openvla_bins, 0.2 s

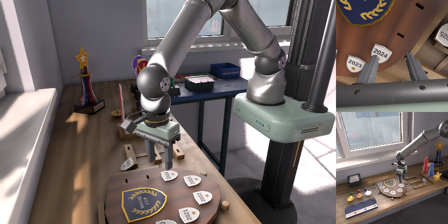R -22 133 651, 5 91 42, -78 -22 58, 50. Camera 444, -1 -92 -40

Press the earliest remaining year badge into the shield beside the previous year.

120 125 130 126 81 102 117
